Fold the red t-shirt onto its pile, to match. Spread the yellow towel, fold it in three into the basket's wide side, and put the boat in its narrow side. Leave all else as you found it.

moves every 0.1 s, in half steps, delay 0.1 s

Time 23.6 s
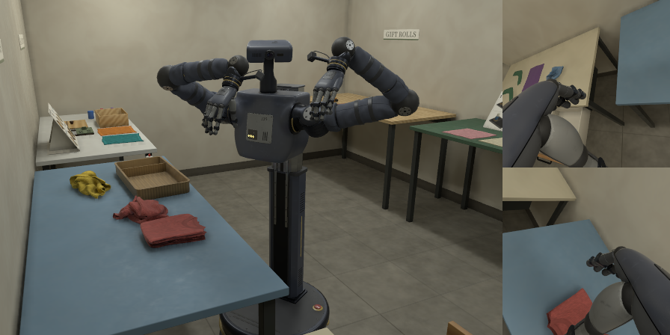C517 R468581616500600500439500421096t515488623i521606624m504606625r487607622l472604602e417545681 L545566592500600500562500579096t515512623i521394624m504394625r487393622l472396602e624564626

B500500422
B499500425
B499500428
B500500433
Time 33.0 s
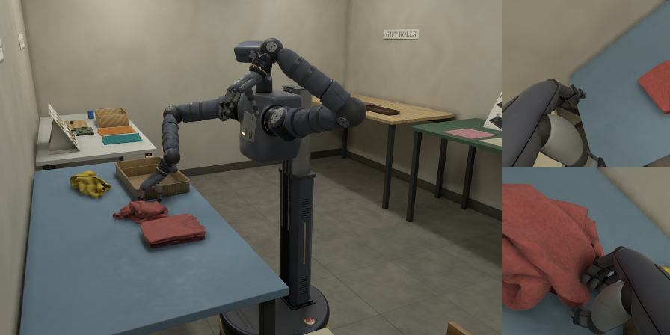C517 R388679691499600499409499459032t515523624i521571625m504570625r488570622l472573609e402599776 L487566595500600500591500542096t515512623i521394624m504394625r487393622l472396602e573564588

Rt500503500i500495500r500495500l500495500
Rt500504500i500495500m500496500r500495500l500495500
Ri500495500m500495500r500495500l500495500
Rt500504500i500495500r500495500l500494500
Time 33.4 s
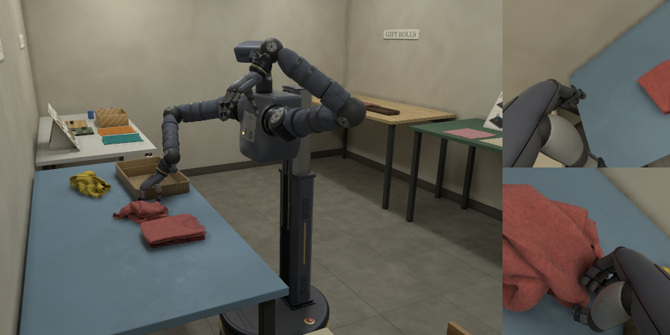C517 R388679691499600499409499459023t515527624i521566626m504564625r488563622l472566609e402599776 L487566595500600500591500542096t515512623i521394624m504394625r487393622l472396602e573564588

Rt500504500i500494500m500495500r500495500l500494500
Rt500504500i500494500m500495500r500495500l501494500
Rt500504500i500494500m500495500r500495500l501494500
Rt500504500i500493499m500495500r500495500l500494500
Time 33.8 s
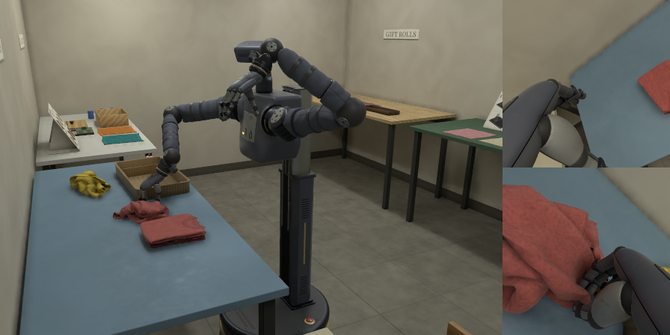C517 R388679691499600499409499459014t515531624i521561626m504558625r488557622l473559609e402599776 L488566595500600500591500542096t515512623i521394624m504394625r487393622l472396602e573564588

Rt500505500i500493499m500495500r500495500l500494500
Rt500505500i500493500m500495500r500495500l500494500
Rt500506500m500495500r500495500l500494500
Rt500507500i500493500m500495500r500495500
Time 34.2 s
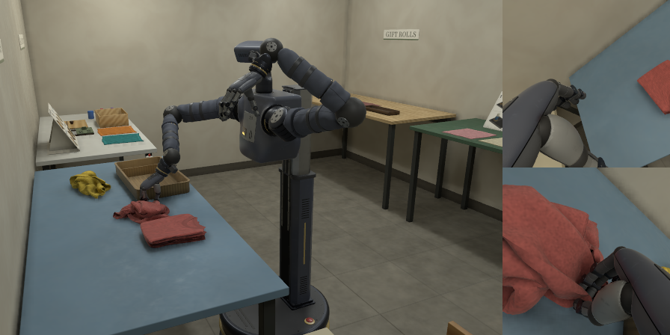C517 R388679691499600499409499459005t515534625i521555627m504553626r488551622l472551610e402599776 L488566595500600500591500542096t515512623i521394624m504394625r487393622l472396602e573564588

Rt500508499i500492498m500494499r500496500
Rt500506499i500496499m500496499
Rt501521493i499487496m500494497
Rt503535484i498480491m501490494
Rt505544477i497475488m501487493
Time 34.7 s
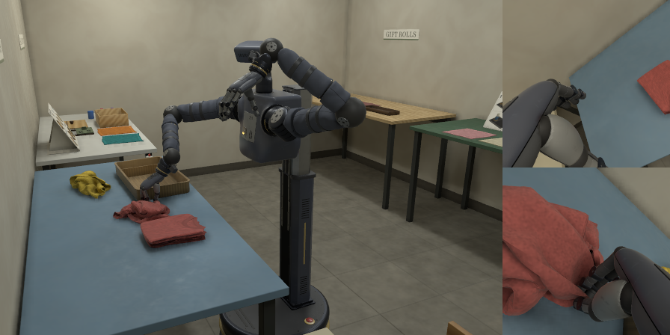C517 R388679691500600500409499459001t515536626i521552626m504552626r488547622l472549609e402599776 L488566595500600500591500542096t515512623i521394624m504394625r487393622l472396602e573564588

hold
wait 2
Rt505543476i497475488
hold
Rm500485492
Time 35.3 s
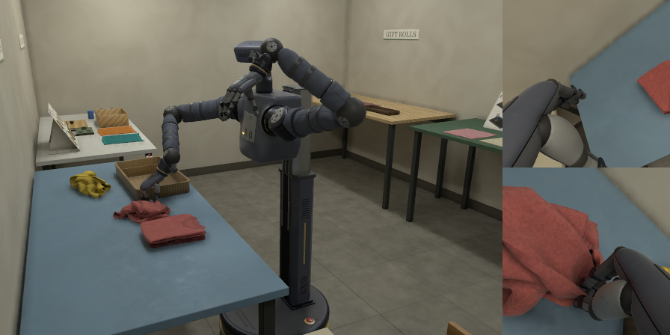C517 R388679691500600500409499459000t516537626i521552626m506553627r488547622l472549609e402599776 L488566595500600500591500542096t515512623i521394624m504394625r487393622l472396602e573564588

hold
hold
Rt506544476
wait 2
R499484501
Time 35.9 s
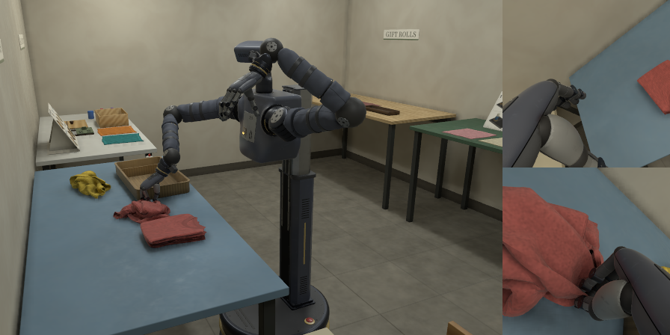C517 R388679691500600500409500459000t515537625i521552626m501552627r488547622l472549609e402599776 L488566595500600500591500542096t515512623i521394624m504394625r487393622l472396602e573564588

R497464500
R494452497
R494450497
R494452497
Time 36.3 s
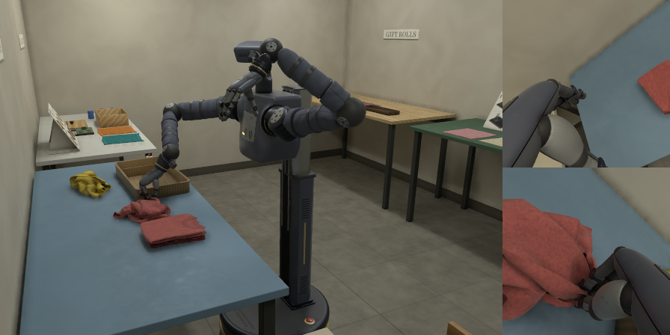C517 R387672691500600500409500459000t515537625i521552626m501552627r488547622l472549609e402594777 L487566595500600500591500542096t515512623i521394624m504394625r487393622l472396602e573564588

R493450495
R491444490
R490436483e496458490
R490432480
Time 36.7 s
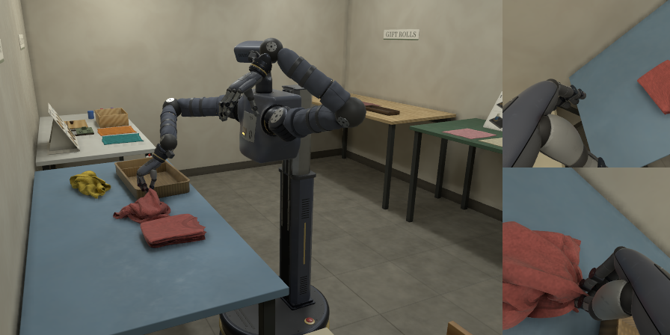C517 R386660689500600500409500459000t515537625i521552626m501552627r488547622l472549609e402587777 L487566595500600500591500542096t515512623i521394624m504394625r487393622l472396602e573564588

R490432480
R490432480
R488430481
R488432481
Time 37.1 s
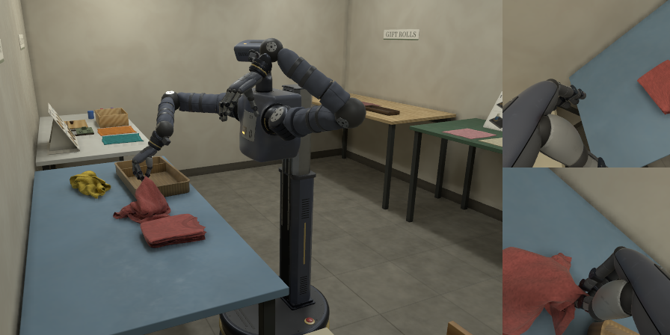C517 R383645685500600500409500459000t515537625i521552626m501552627r488547622l472549609e401579774 L487566595500600500591500542096t515512623i521394624m504394625r487393622l472396602e573565588

R490434480
R488432478
R490436480
R493460490
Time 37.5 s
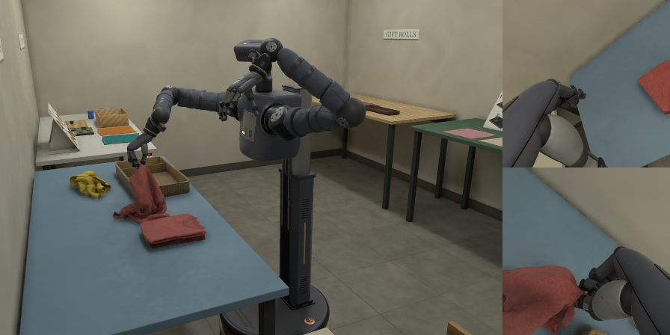C517 R381630680500600500409500459000t515537625i521552626m501552627r488547622l472549609e401573771 L487566595500600500591500542096t515512623i521394624m504394625r487393622l472396602e573565588

hold
hold
hold
hold
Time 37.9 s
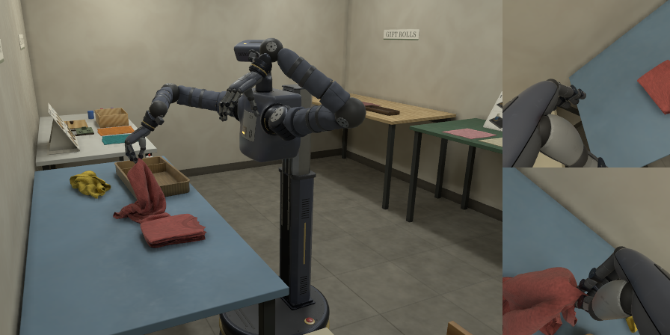C517 R380627679500600500409500459000t515537625i521552626m501552627r488547622l472549609e401572771 L487566595500600500591500542096t515512623i521394624m504394625r487393622l472396602e573565588

hold
hold
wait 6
R497474497498498504500 L490508501501508504500t500498500i500501500m500501500r500502500l500501501
R493450493495496510500 L480516502501516510500t500491502i500504501m500502500r500503500l500502501
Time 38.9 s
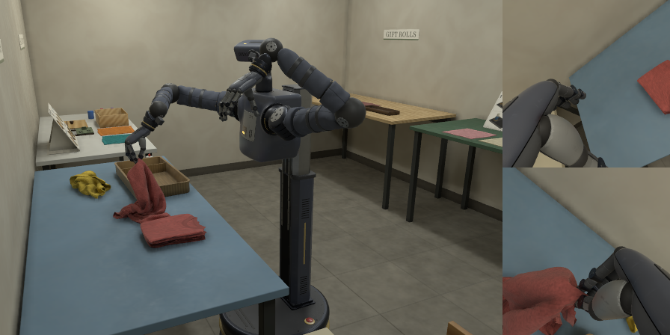C517 R380626679500600500409500459000t515537625i521552626m501552627r488547622l472549609e402571771 L487566595499600500591500541096t515512623i521394624m504394625r487393622l472396602e572566587

R493442490494496511500 L479518500501520510500t500493502i500505501m500504500
R493444490494498511500 L477518499501520510500t500499501i500502501m500504500r500503500l500501501
R493442493494498511500 L477518502501520510500l500501501e420590454
R492442494494496511500 L476518503501518510500t500501500i500501500m500503500r500503500e415590463
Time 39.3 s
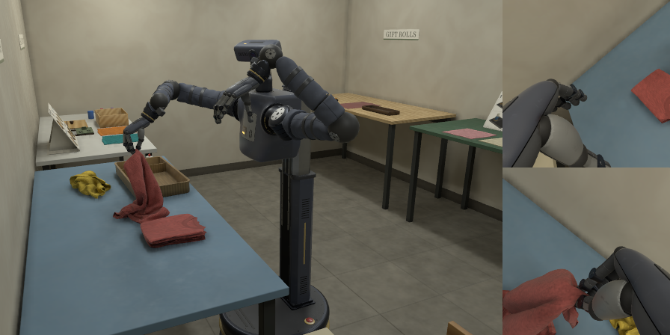C517 R379614677491599495410490457000t515537625i521552626m501552627r488547622l472549609e403567772 L482570595492600502596508527094t515507625i521398625m504398625r488397622l472397603e560583578

R492444494494496511500e508476506 L474518502501518510500t500494501i500504501m500501500l500502501e439570480
R493444493492496512500e507474505 L477518502501520510500t500498500i500502500m500503500r500503500l500502501e462554491
R496442493492496512500 L480518502499520511500t500494501i500502500l500502501e470552497
R496442493494496511500 L480518502499518511500t500484502i500508501m500505500r500503500l500502501e476546500
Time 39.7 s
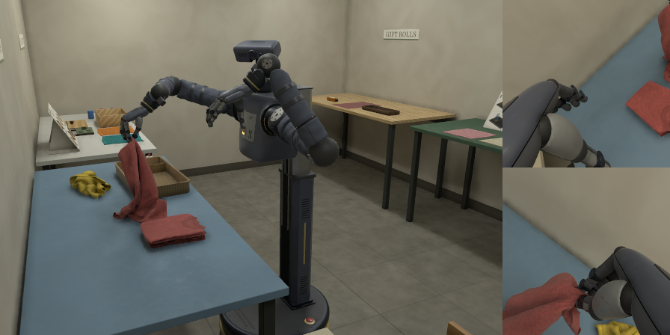C517 R377601675483598490413480455000t515537625i521552626m501552627r488547622l472549609e404562773 L476574596484599505598515513089t515505625i521401626m504400625r488400622l472400605e549596575

R492444491494496511500 L477518502501518510500t500499499i500502499m500502500e477542502
R492444491494496511500 L476518500501520510500t500504498i500502499m500503500r500503500
R493444493494498511500 L476518500502520511500t500508497l500501501
R493444493492498512500 L477518502502518511500t500497500i500504500m500504500r500503500l500503502
